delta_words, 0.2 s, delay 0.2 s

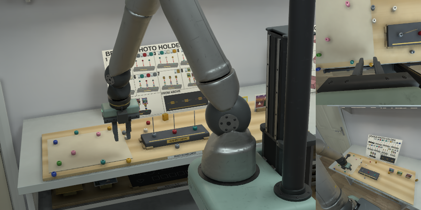R -153 589 1287, -5 98 20, 97 -1 25, 28. Base. Camera 682, -2 36 93, 100 6 0

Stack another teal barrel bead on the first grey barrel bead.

R left 61 down 30 near 35 tipaway 2 tipleft 1 B500500500
